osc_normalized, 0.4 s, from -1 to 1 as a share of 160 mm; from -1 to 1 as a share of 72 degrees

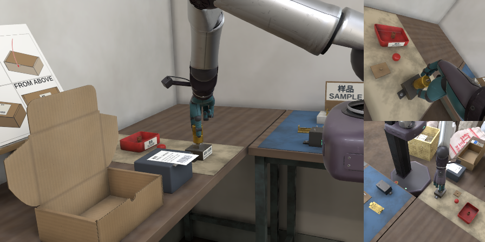R 555 -282 84, 0 2 -100, 46 -89 -1, 36, tips 15 21 124, 24 72 126, 7 72 125, -10 41 65, -22 40 58. Base. Camera 93 828 431, 41 -88 -25, -91 -41 -6

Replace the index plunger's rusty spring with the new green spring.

[0.000, 0.000, -0.003, 0.000, 0.002, 0.174, 0.25, 0.000, 0.000, 0.000, 0.000, 0.000, 0.000, 0.000, 0.000, 0.000, 0.000, -0.006, 0.001, 0.000, 0.001, 0.007, 0.000, 0.000, 0.000]
